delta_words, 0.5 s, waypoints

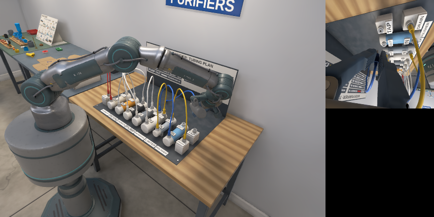R 181 556 761, -23 85 47, -93 -5 -37, 10. Base. Camera 727, 2 57 82, 100 -4 0

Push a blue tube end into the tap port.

R right 3 down 48 near 17 tipaway 1 cw 1 close 10 B500501500
